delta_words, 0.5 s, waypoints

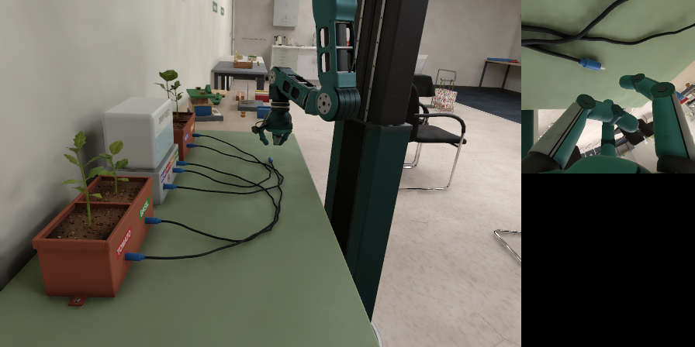R 64 373 1210, -6 86 51, -10 -52 85, 39, tips 0 30 106, 23 13 152, -24 14 153. Base. Camera 434, 2 37 93, 100 -5 0

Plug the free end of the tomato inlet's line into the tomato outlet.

R left 6 down 42 near 28 tipnear 1 cw 1 open 1t500500500i500500500m500500500
